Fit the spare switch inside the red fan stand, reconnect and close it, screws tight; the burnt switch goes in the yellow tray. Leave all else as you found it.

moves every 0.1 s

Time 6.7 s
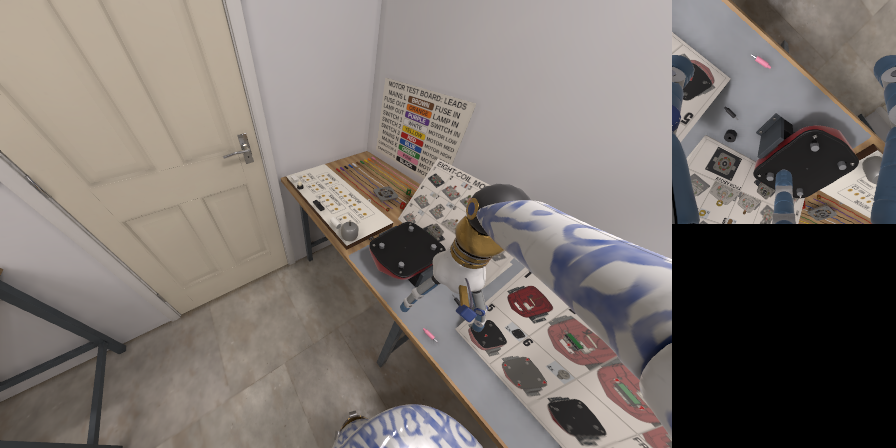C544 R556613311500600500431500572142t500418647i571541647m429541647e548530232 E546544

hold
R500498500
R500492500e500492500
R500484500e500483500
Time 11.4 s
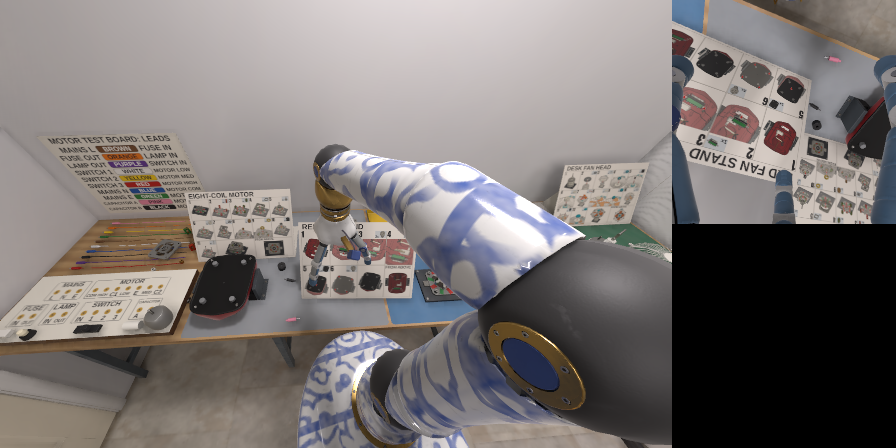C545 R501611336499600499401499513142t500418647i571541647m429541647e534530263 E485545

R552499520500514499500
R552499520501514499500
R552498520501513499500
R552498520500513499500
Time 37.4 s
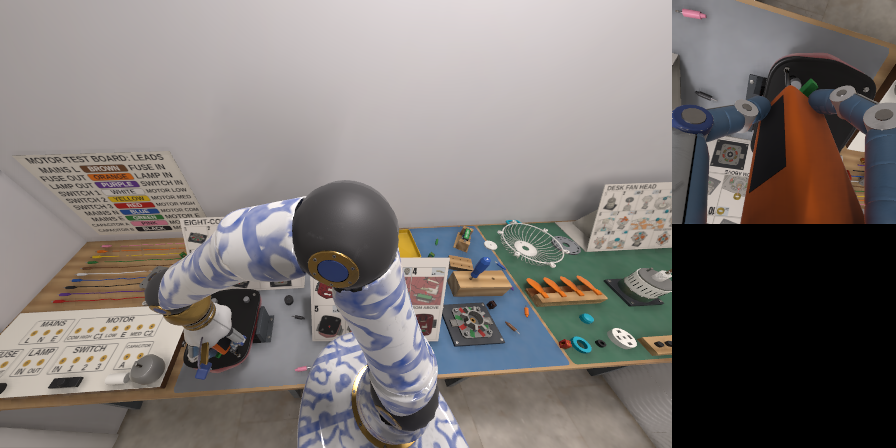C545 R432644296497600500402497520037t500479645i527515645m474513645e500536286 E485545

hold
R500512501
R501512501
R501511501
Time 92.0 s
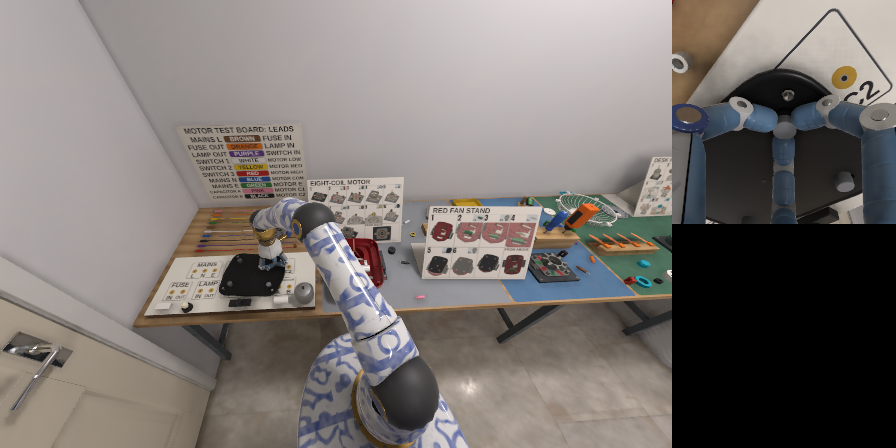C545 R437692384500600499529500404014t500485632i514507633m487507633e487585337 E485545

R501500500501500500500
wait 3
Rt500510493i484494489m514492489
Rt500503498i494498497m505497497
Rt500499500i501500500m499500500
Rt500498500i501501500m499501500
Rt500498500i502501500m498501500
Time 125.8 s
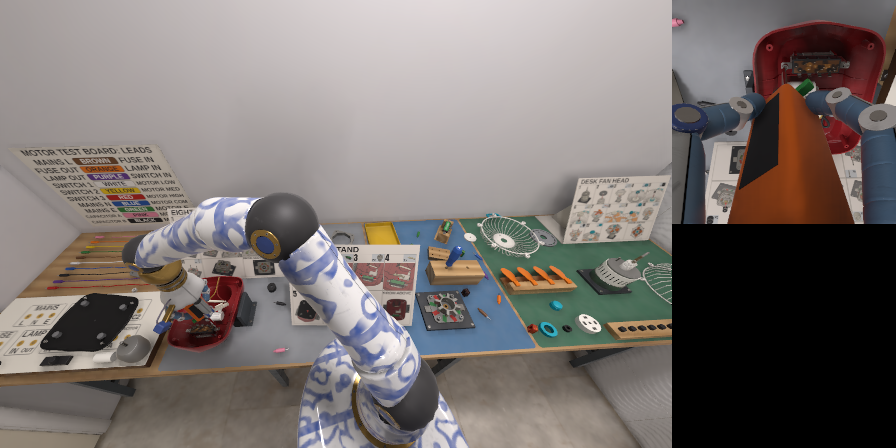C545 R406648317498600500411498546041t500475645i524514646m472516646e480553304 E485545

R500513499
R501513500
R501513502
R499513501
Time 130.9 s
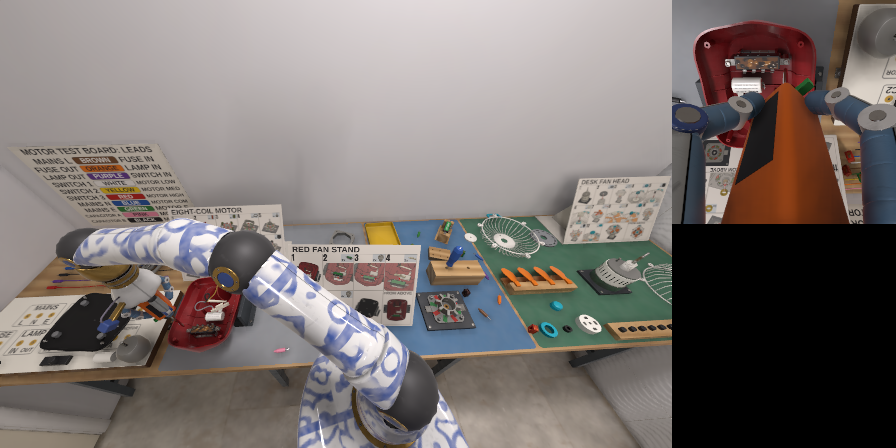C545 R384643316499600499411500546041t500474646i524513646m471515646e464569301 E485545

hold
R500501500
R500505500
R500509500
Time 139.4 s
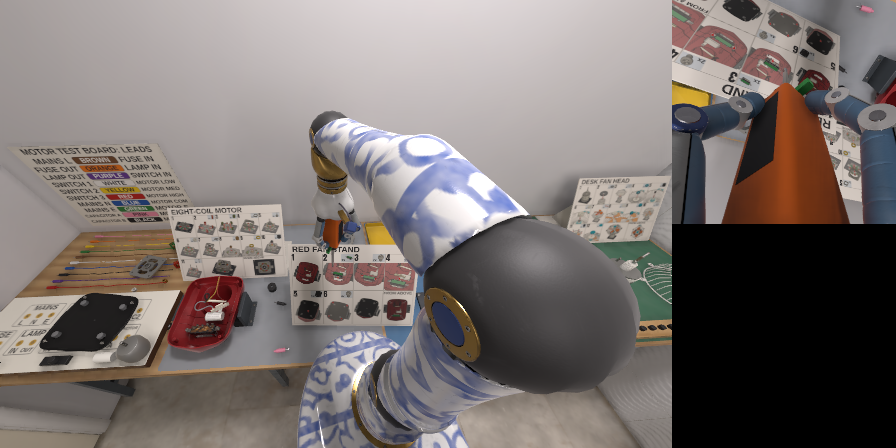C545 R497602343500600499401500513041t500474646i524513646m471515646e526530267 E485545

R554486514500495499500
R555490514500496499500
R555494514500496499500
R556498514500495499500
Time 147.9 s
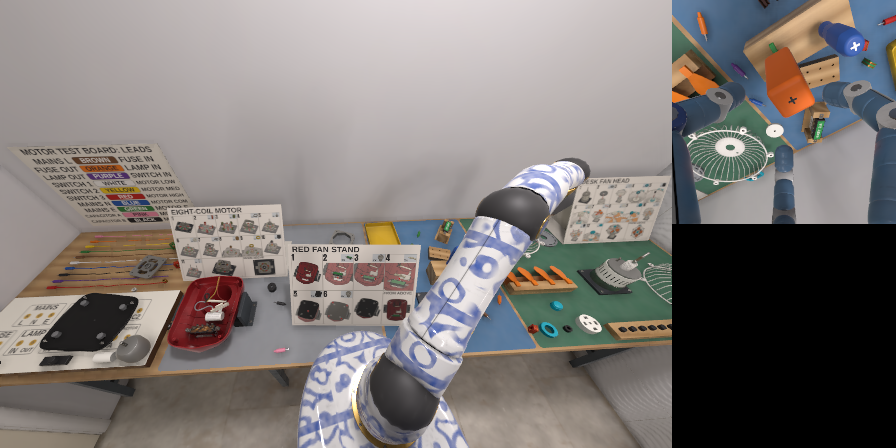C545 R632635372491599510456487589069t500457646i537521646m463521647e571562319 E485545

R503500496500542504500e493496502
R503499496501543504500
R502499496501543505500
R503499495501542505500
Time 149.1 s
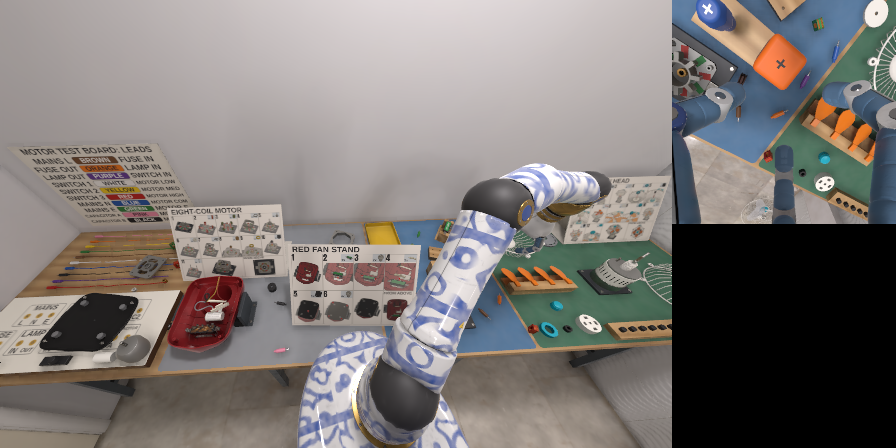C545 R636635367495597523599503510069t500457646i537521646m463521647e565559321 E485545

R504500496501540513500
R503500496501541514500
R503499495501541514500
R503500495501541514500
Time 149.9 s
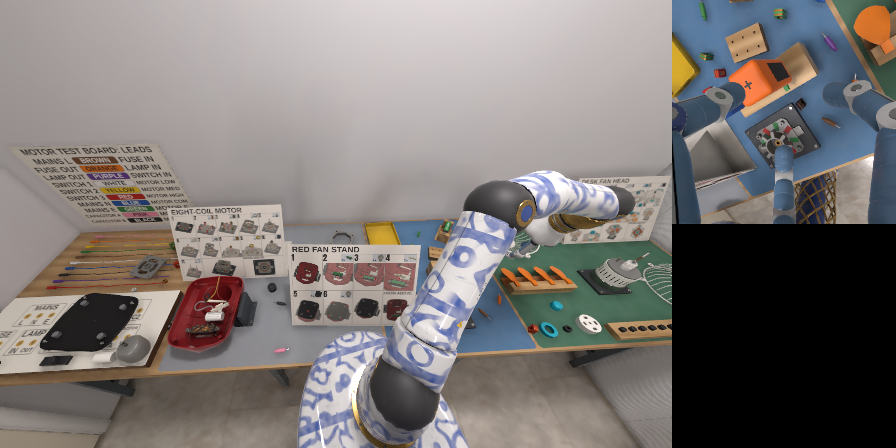C545 R638635364492593535535536413069t500457646i537521646m463521647e566560321 E485545

R502499496501541513500
R502500497500541514500
R503500496500540514500
R502504496501538513500
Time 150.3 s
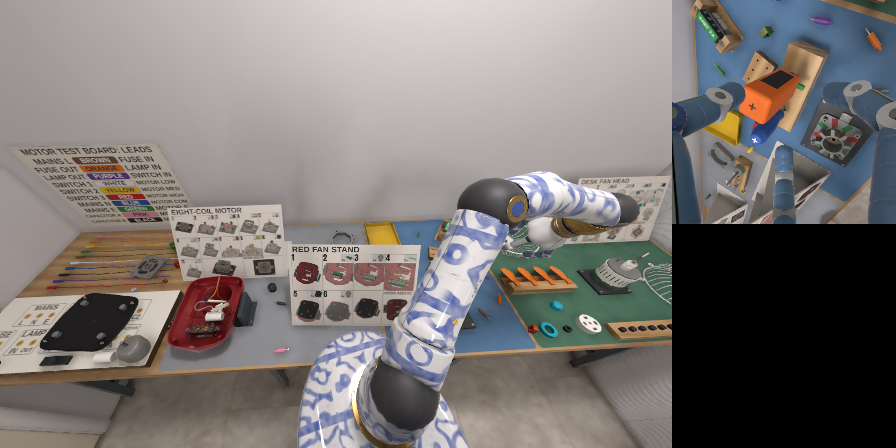C545 R640635363496592540471537412069t500457646i537521646m463521647e564559322 E485545

R502510497501533510500
R501523498500522507500
R501537499500512504500e503514511
R501548500500506502500
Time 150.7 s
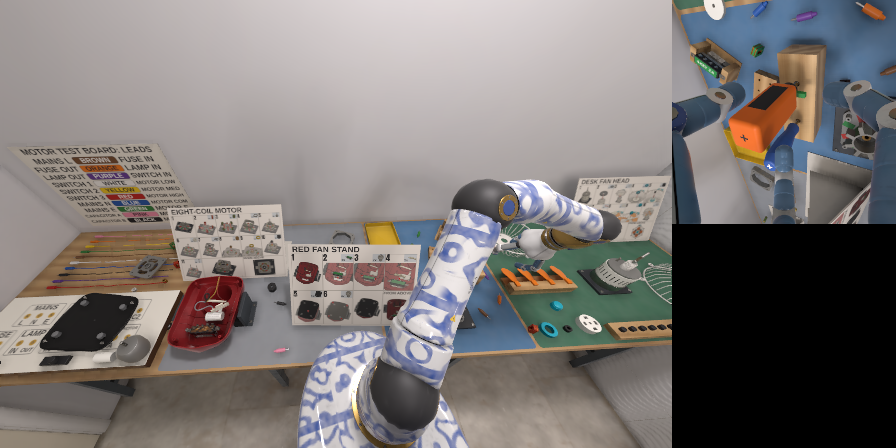C545 R640647362499591541443533425069t500457646i537521646m463521647e563562325 E485545

R500553501
R500553501
R500550501
R500540503
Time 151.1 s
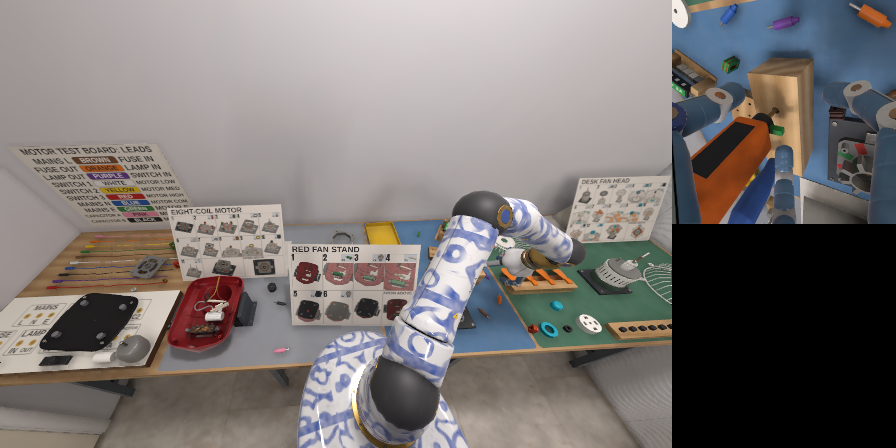C545 R640669362499591541443533425069t500457646i537521646m463521647e568571330 E485545

R500527506
R500514508
R500505509
R500500509
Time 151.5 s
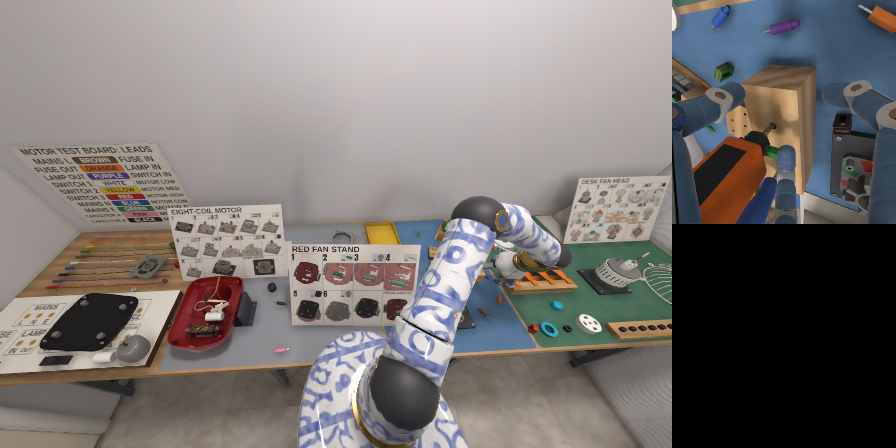C545 R640674365499591541443533425069t500457646i537521646m465523646e570576332 E485545

R500500510m498498500e497505505
R500500507m498498500
R499500504
hold
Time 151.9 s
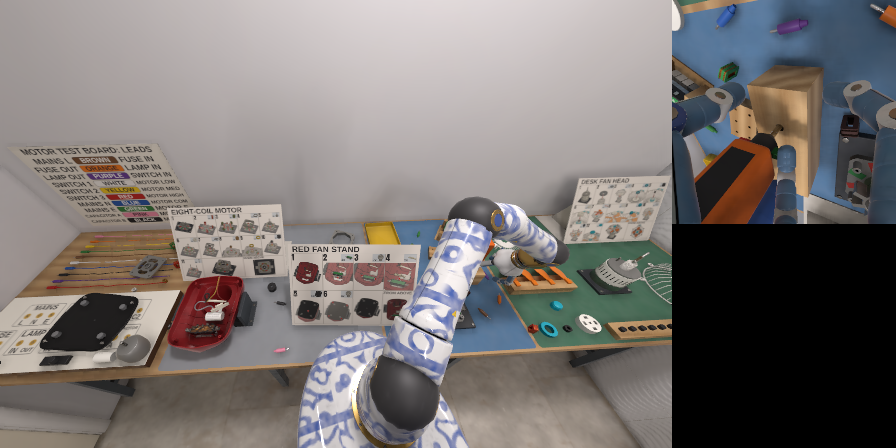C545 R640675368499591541443533425069t500457646i537521646m465523646e569577333 E485545

Rm496497501
R500500502
Rm495497501
Rm495496501
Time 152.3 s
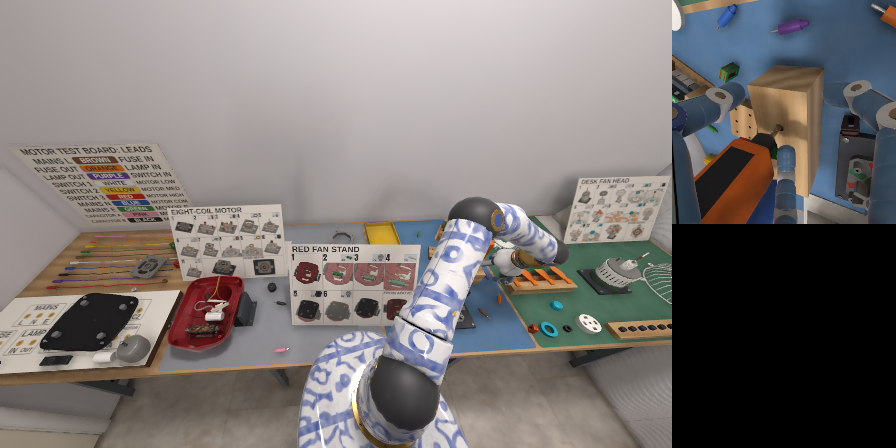C545 R640675368499591541443533425069t500457646i537521646m465523646e569577333 E485545

Rm495496501
Rm495496501
hold
R499499498m495497500
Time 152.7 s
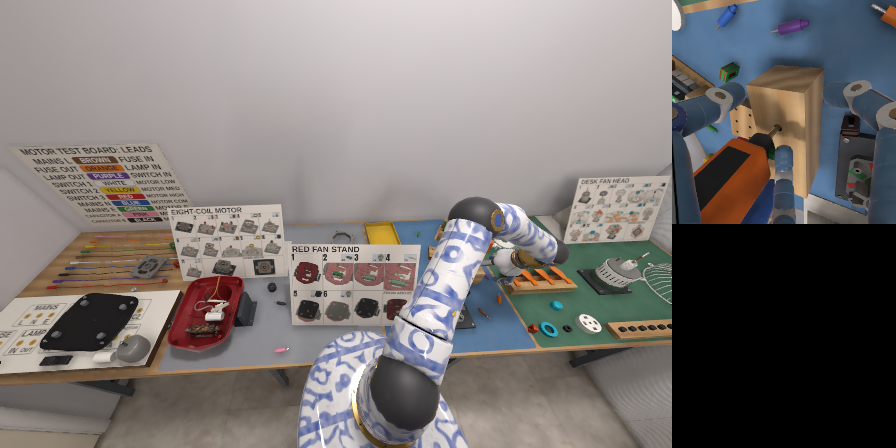C545 R640675368499591541443533425069t500457646i537521646m463521647e569577333 E485545

R499496494
R500487489
R500477487
R500464489m501501500
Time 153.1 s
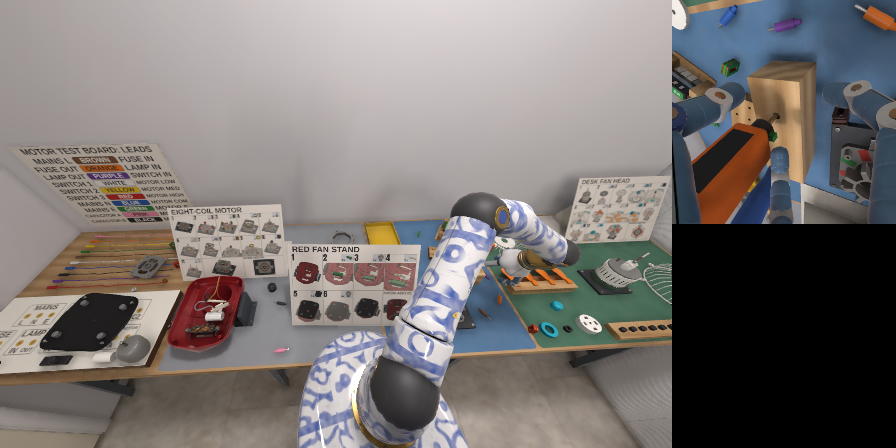C545 R640668363500591541443533425071t500457646i537521646m459519647e568573331 E485545

R499452495m503502500
R499445498m503503500
R499444499e488480491
R497446499500498500500
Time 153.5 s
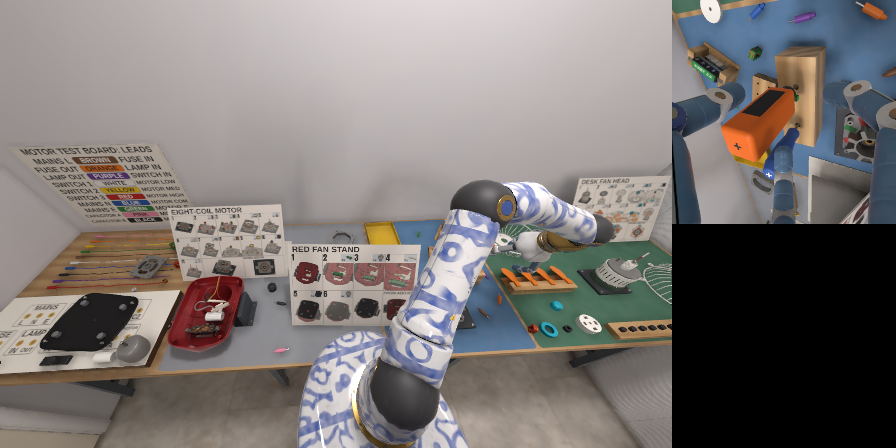C545 R640644362500591541443534425070t500457646i537521646m462522647e563563326 E485545

R492451499499495499500t500502500i498499500m503499500
R479464496499489497500t500508500i493496500m508496500
R465478493499481494500t500505500i496498500m505497500
R453490491499475492500t500504500i494497499m505497499
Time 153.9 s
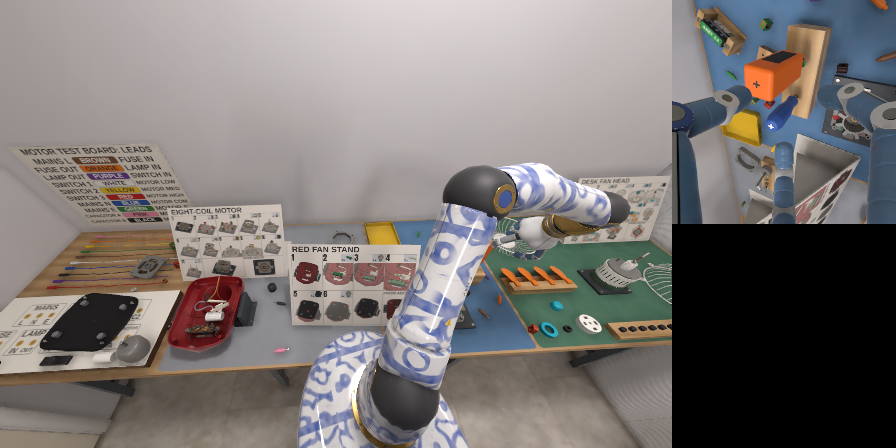C545 R629631360498592540463536415059t500463646i533519647m467519647e554553320 E485545

R447497490499472491500t500501500i499499500m502499500
R444499489499470491500t500505500i496498500m504497500e465474475
R444499489498470491500m504498500
R444500489498470491500t500502500i499499500m501499500
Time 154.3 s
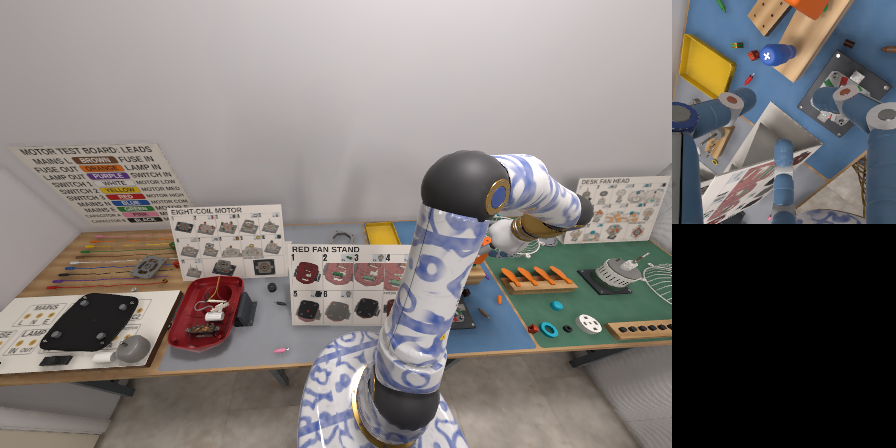C545 R605630355495593537507537408051t500467646i529517646m471517647e539540309 E485545

R443500489498470491500t500503499i495497499m505497499
R443499489498470491500t500501500i499499500m502499500
R444499489498470491500t500502499i497498499m503498499
R444500489497470492500t500505499i494497498m506497498
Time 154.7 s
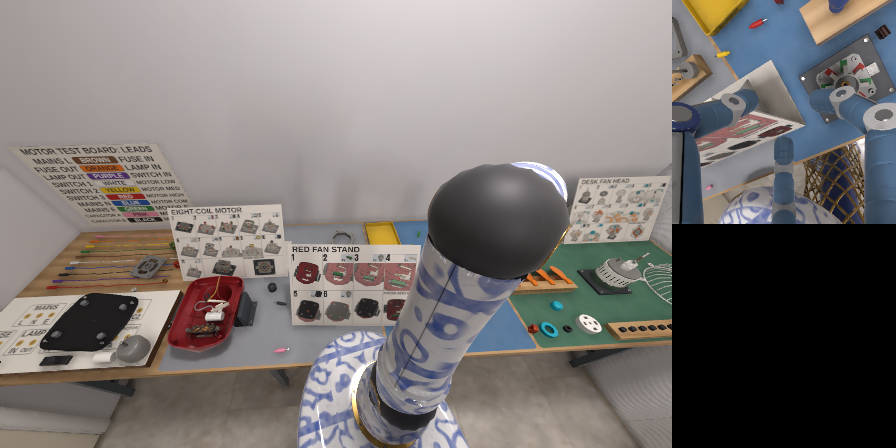C545 R581629351493594533551531420046t500469646i527515646m474515646e532531285 E485545

R443500489497470491500t500501500i499500500m501499500
R443499489498470491500t500503500i496498499m505498499
R443497489499469491500t500497502i503502502m496502502
R444497489499470491500t500498501m497502501
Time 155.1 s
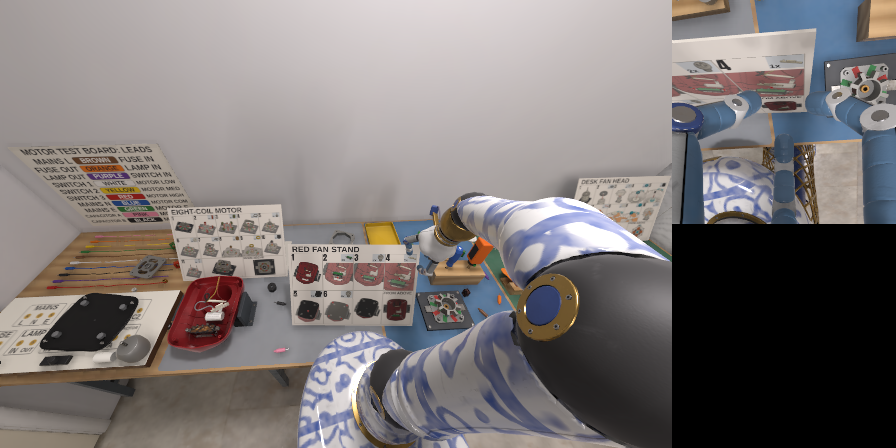C545 R556628346493596528585520451042t500470646i525515646m476514646e539531261 E485545

R444498489498470491500
R443499489498470491500
R443499489499470491500e507503491
R444498489499470491500e507502497
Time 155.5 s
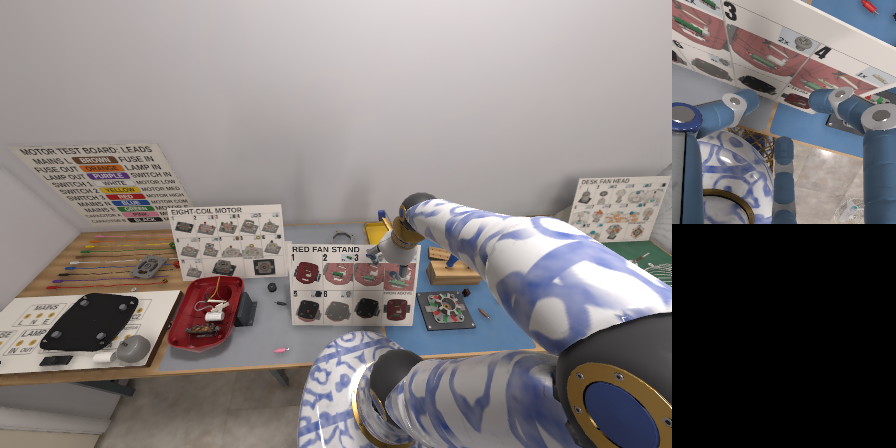C545 R532628342497597524600505492046t500469647i527516647m473516647e542533253 E485545

R443498489498470491500e503500504
R444501490498470492500e499498511
R444504490498470494500
R446508490498470495500
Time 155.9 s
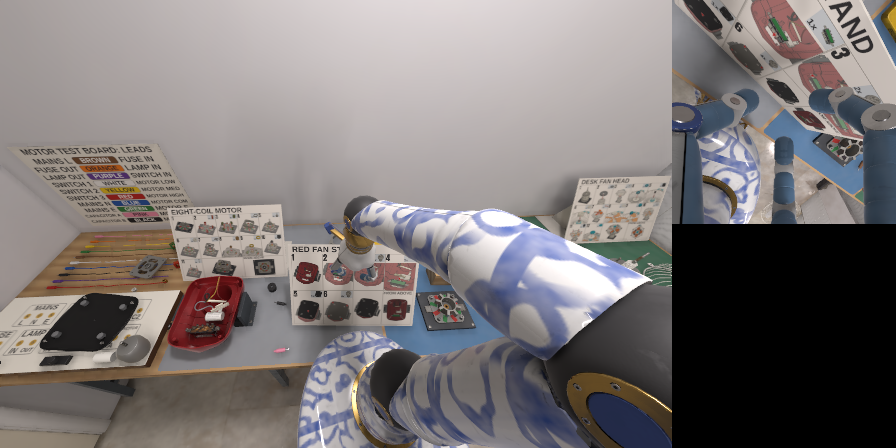C545 R508629337500598521593493536046t500469647i527516647m473516647e542532257 E485545

R446513490498470496500
R446516490498469498500
R446518490498469498500
R446518490498469498500
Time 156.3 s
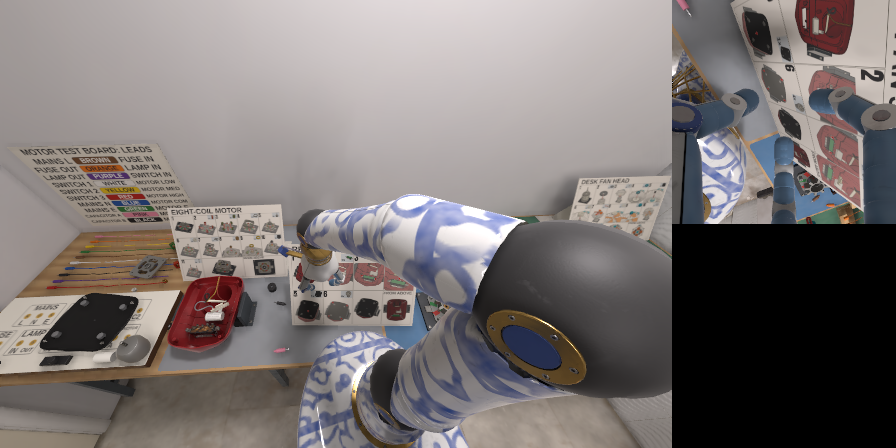C545 R485635333497598518567489573046t500469647i527516647m473516647e533530267 E485545

R445519490498468498500
R446519490498468498500
R446519489498468498500
R446518489498469498500
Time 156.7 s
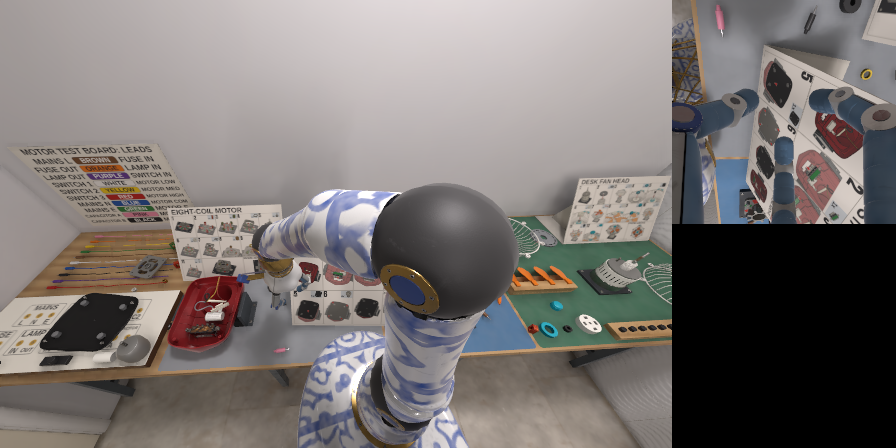C545 R463643328495599513526489596046t500469647i527516647m473516647e518531277 E485545

R446518490498469498500
R445519490498469498500
R446519490498469497500
R446519490498468497500
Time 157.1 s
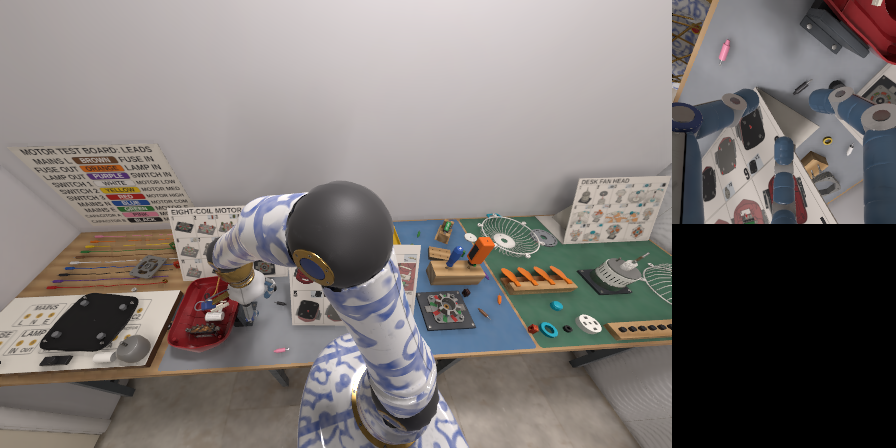C545 R439651324496600508480491598046t500469647i527516647m473516647e500536286 E485545

R446519490498468498500
R446519490498469498500
R446519490499469498500
R445519490499469498500
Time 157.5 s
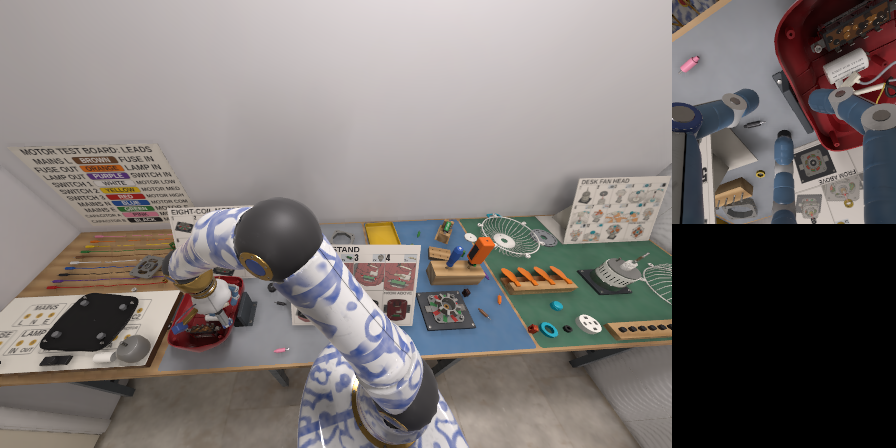C545 R417659319498600504438495578046t500469647i527516647m473516647e483547293 E485545

R446519490498469498500
R448521490498469498500
R454521491498472498500
R465518493499479499500
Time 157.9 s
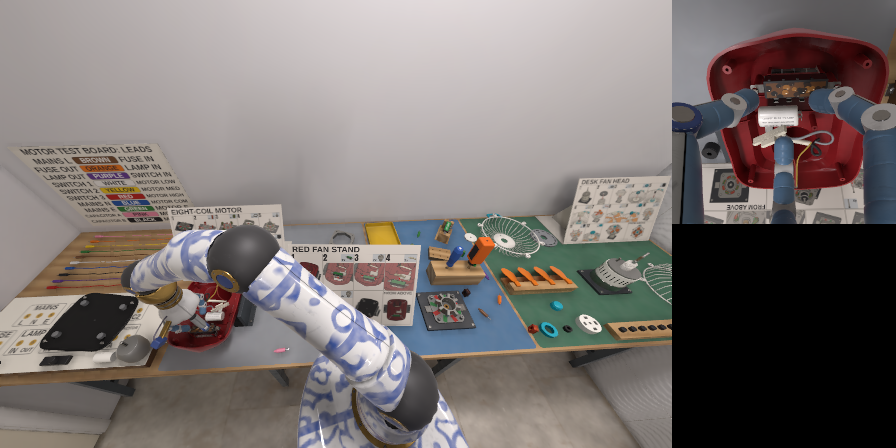C545 R396667315501600501411501546046t500469647i527516647m473516647e467563298 E485545

R478513496499486501500
R490507498
R497503499
hold
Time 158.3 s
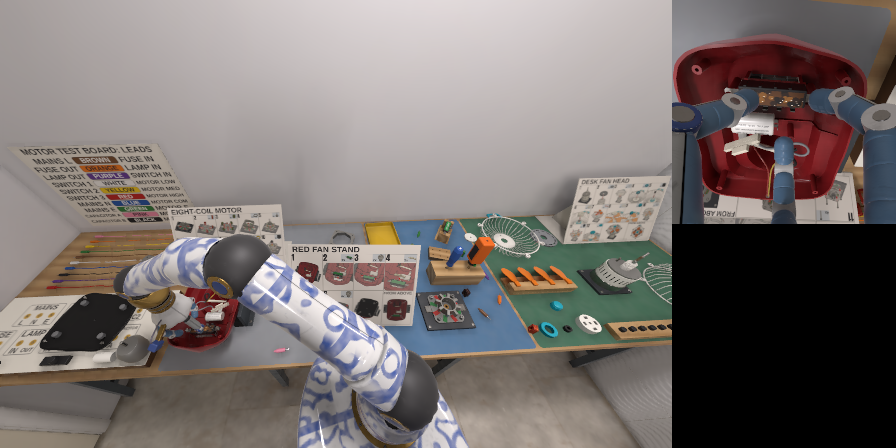C545 R392670314500600500407500538046t500469647i527516647m473516647e463569299 E485545

hold
hold
hold
R500504500500499500500
R500509500
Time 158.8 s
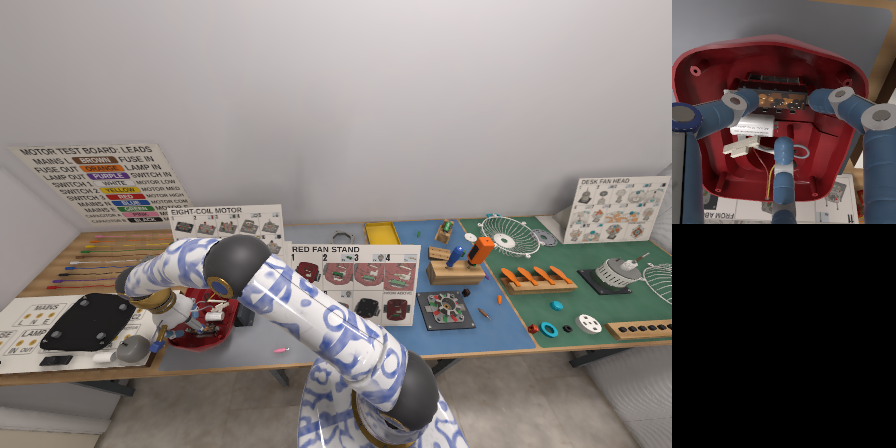C545 R392671314500600500407500537046t500469647i527516647m473516647e463569299 E485545

R501515499500500500500
R501519499
R501519499
R500515499
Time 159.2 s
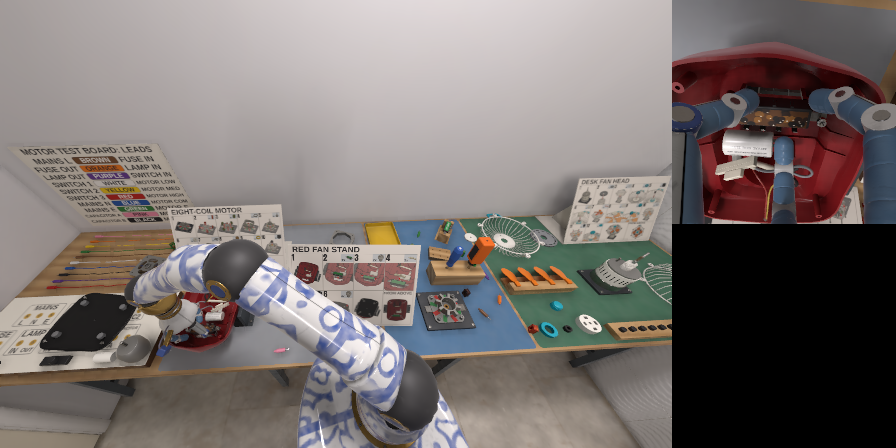C545 R392679314500600500407500538046t500469647i527516647m473516647e461573300 E485545

R500510500
R500506500
R500503500
hold
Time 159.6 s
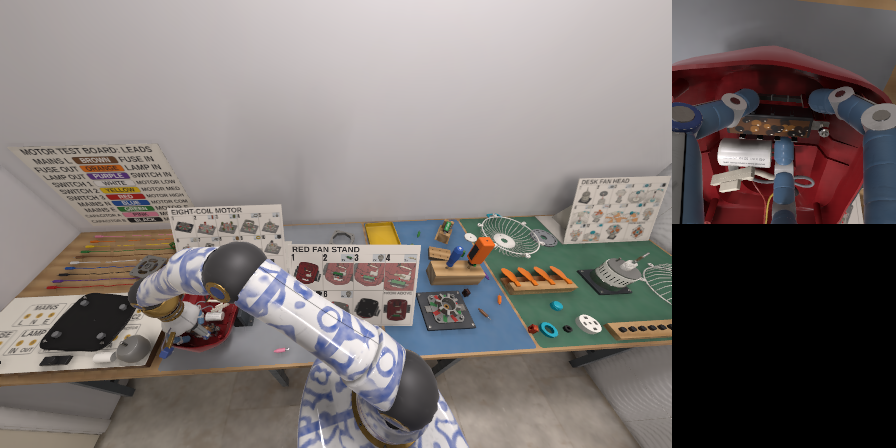C545 R392681314500600500407500538046t500469647i527516647m473516647e460574300 E485545

hold
Rt500506500i495497500m505497500
Rt500511500i490494500m510494500
Rt500512500i489493500m505497500
Rt500500499i499499498m502498498
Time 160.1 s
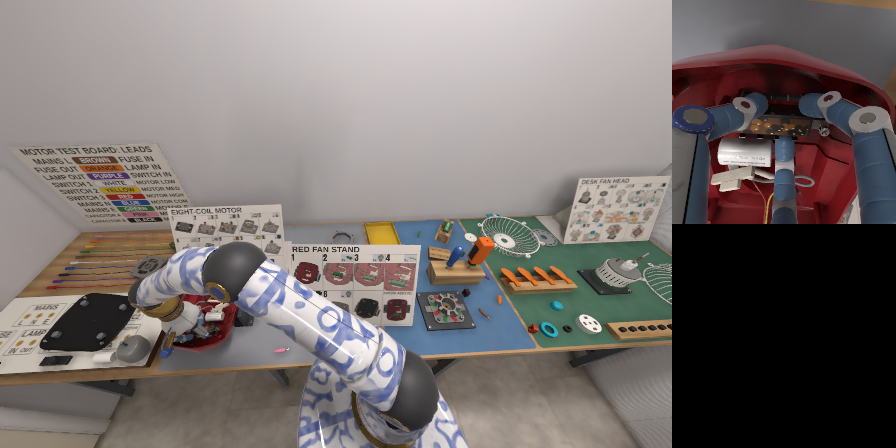C545 R392681314500600500407500538033t500477647i518511647m475515648e460574300 E485545

Rt500501497i498499497m506496496
Rt500500498i500500498
Rt500500499i501500499m504497498
hold
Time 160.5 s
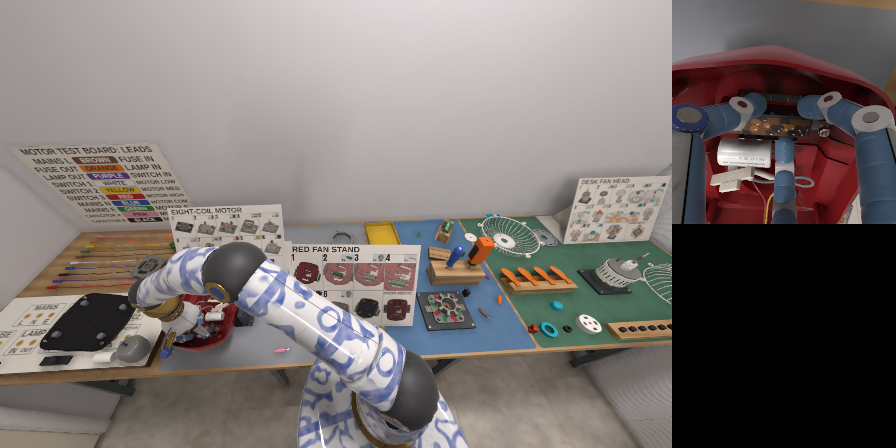C545 R392681314500600500407500538034t500475646i519511645m476515646e460574300 E485545

Ri501501500
hold
Rt500501500m504497499
Rt500502500i498499500m506496499
Rt500503499i497498499m507495498
R501499500t500504498i496498498m508495497
R501498500i497498499
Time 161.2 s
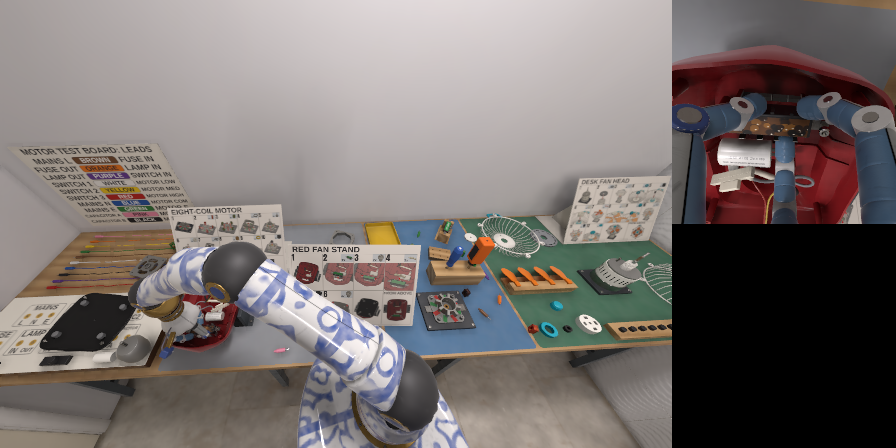C545 R392681314500600500407500538032t500476645i517510644m476515646e460574300 E485545

R501497500t500504499m508494497
R500495499
R500494499
R500494500
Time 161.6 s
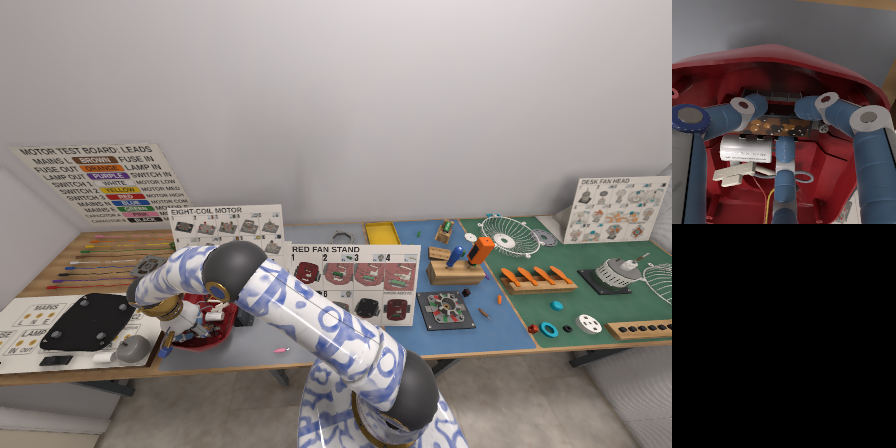C545 R392680314500600500407500538031t500476645i517509644m477515646e461573300 E485545

R501490500
R501483500
R501476500
R500470500
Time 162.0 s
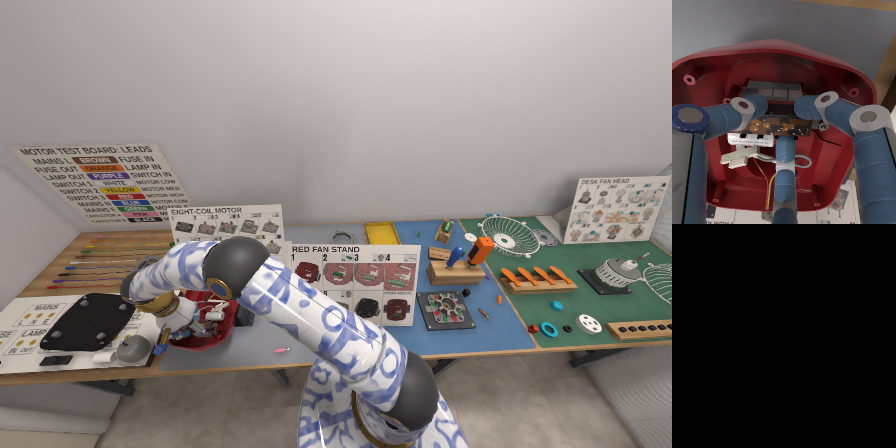C545 R392673314500600500407500537030t500476646i517508644m478515646e463570299 E485545

R500471500
R500478500
R500487500
R500495500
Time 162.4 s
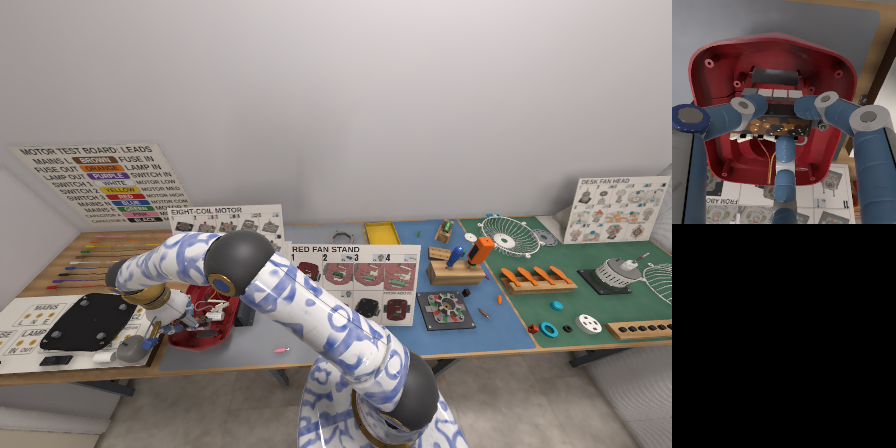C545 R392663314500600500407500537030t500476646i517508644m478515646e465566298 E485545

hold
hold
hold
hold
R500492500
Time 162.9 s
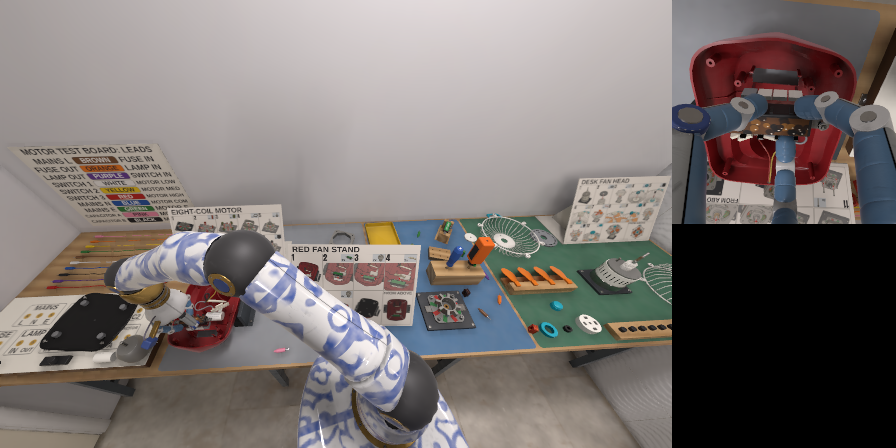C545 R392663314500600500407500538030t500476646i517508644m478515646e465566298 E485545

R500482500
R501468500
R501456500
R501450500
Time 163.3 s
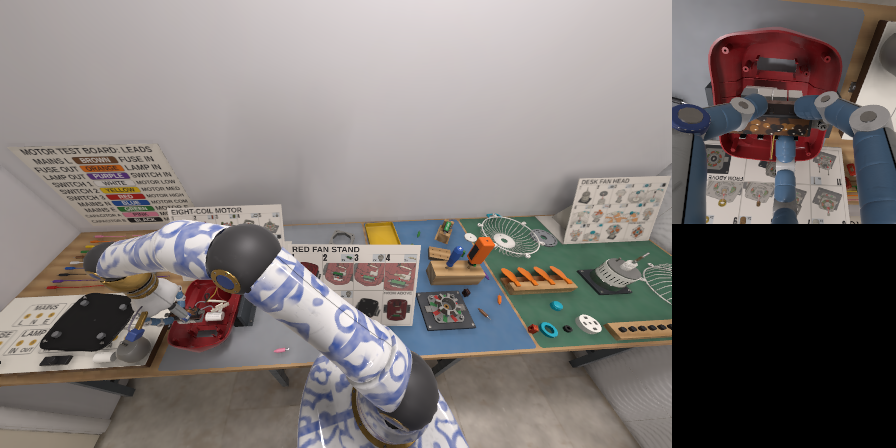C545 R392647314499600500407499538030t500476646i517508644m478515646e468561297 E485545

R501452499t500505498i496499499m508493497
R501463500t500506498i495499498m509493496
R500476500m510492496
R500489500
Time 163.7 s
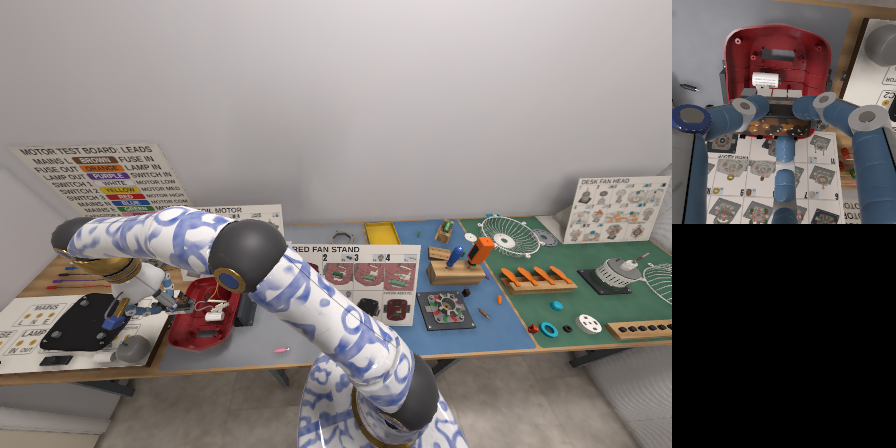C545 R392633314500600500407500538028t500478645i516507643m478514646e471557295 E485545

Rt500502499i499501500m506495497
hold
hold
Rm507495498
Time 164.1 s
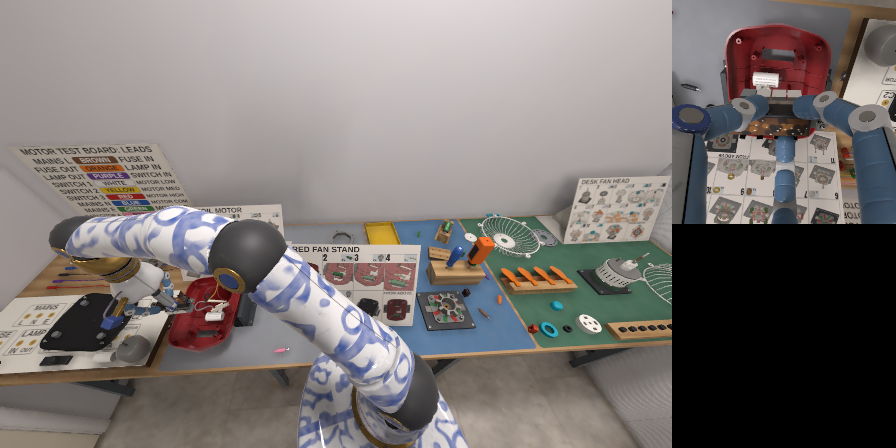C545 R392633314500600500407500538029t500477645i517507644m478514646e471557295 E485545

B500499500
B500494500
B499485500
B498474500
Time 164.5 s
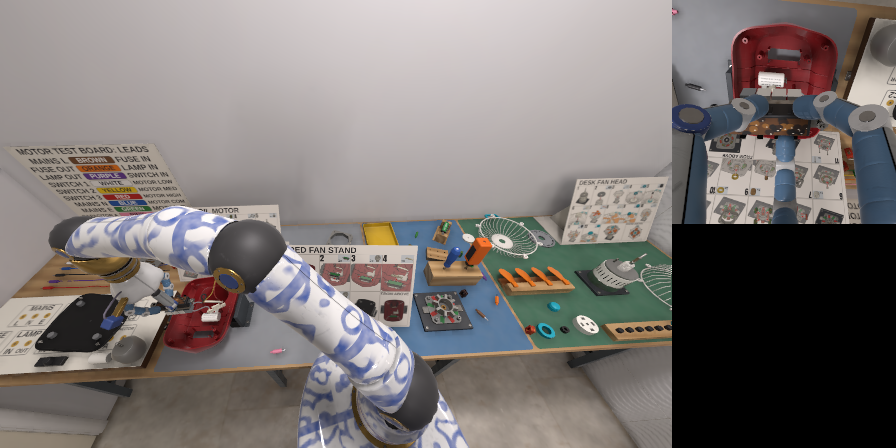C545 R392633314500600500407500538029t500477645i517507644m478515646e472557295 E485545

B498464500
B498455500
B498449500
B497444500
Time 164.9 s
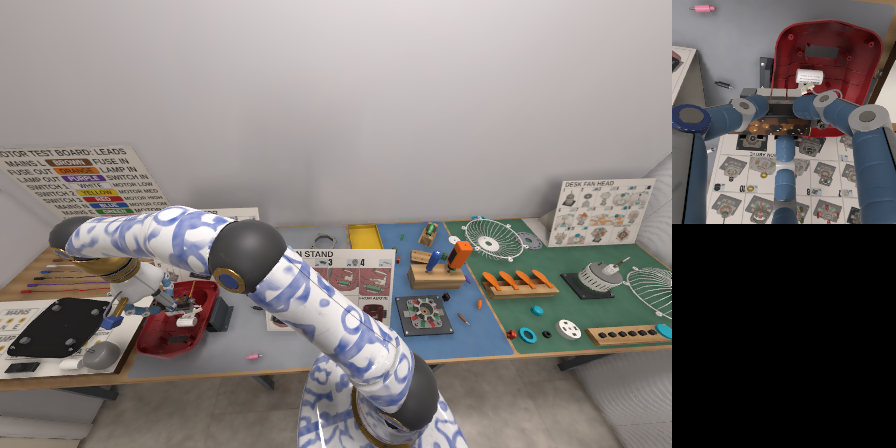C545 R392633314500600500407500538029t500477645i517507644m478515646e468557295 E485545

B497441500
B497441501
B497443501
B497448500
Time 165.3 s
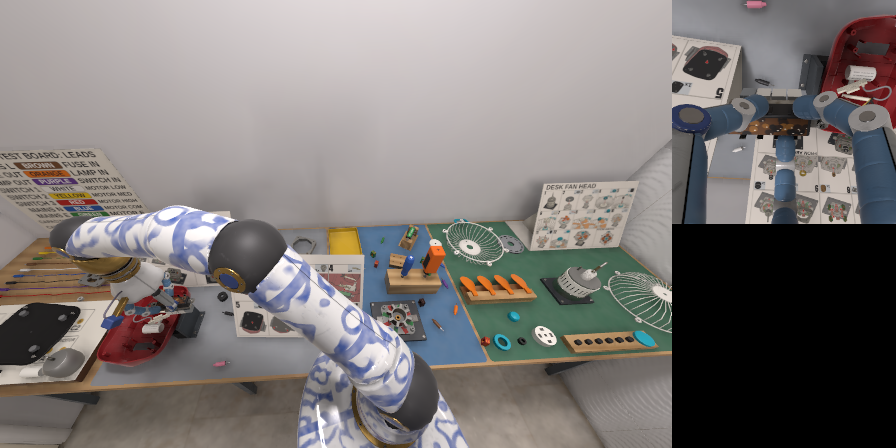C545 R392633314500600500407500538029t500477645i517507644m478515646e468557295 E485545

B498454500
B498463500
B498472500
B499484500
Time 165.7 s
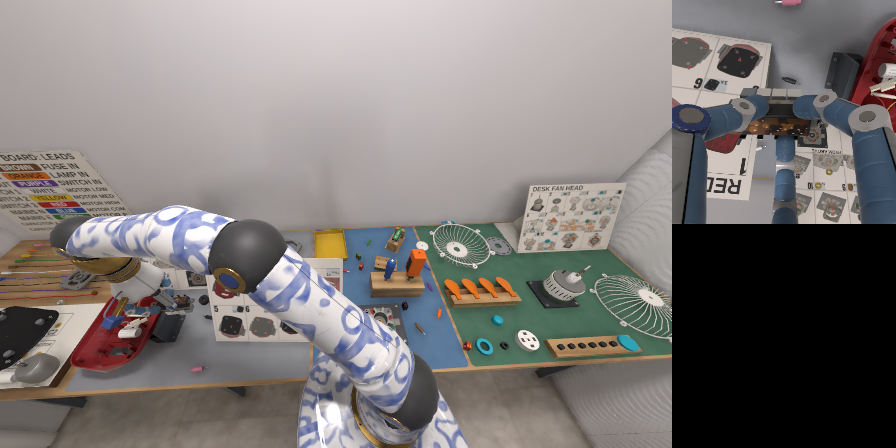C545 R392633314500600500407500538029t500477645i517507644m478515646e470557295 E485545

hold
hold
hold
hold
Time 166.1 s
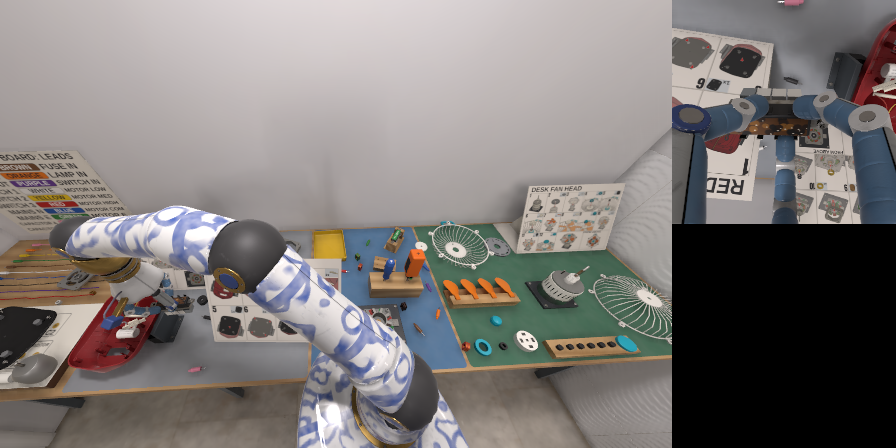C545 R392633314500600500407500538029t500477645i517507644m478515646e471557295 E485545

hold
hold
R503494503
R508486507
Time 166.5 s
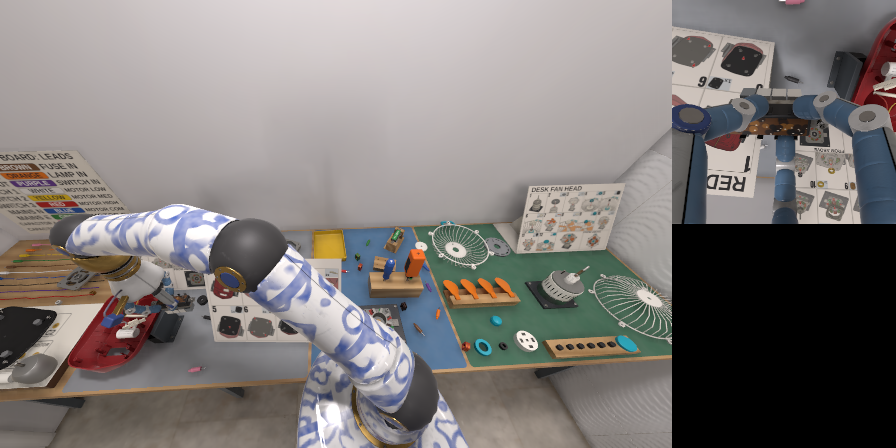C545 R393632315500600500407500538029t500477645i517507644m478515646e472557295 E485545

R514475513
R520468518501501499500
R526468524
R530474528t500503499i497501500m508494497
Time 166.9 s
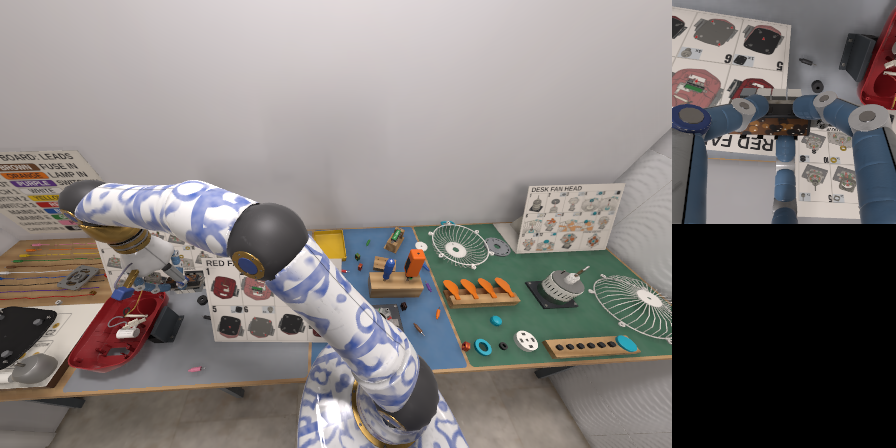C545 R402619324500600501408500538029t500477645i517507644m478515646e478551297 E485545

R534485532500501499500t500504499i496500499m509493496
R536494535501501499500i497501500m508494497
R538498537501501499500t500502499i498502499m506495497
R539499538501501499500t500503499i497501499m507494497
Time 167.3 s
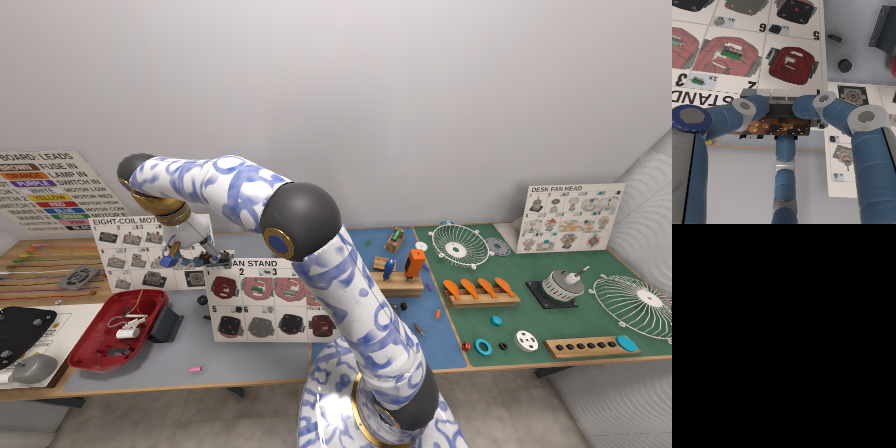C545 R418616339501600502408500540029t500477645i517507644m478515646e489546299 E485545

R539499538t500504498m509493496
R538499537501501499500t500503499m508494497
R538500537i498502500m506495497
R539500537501501499500
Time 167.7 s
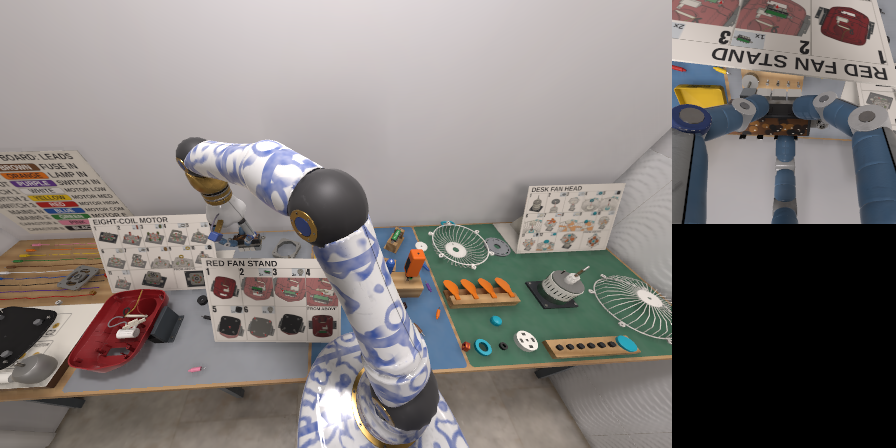C545 R435616355501600503409500541029t500478645i517507644m478515646e497543303 E485545

R539500538501501499500t500502499
R538501536501501499500
R536507535
R535515534501501499500
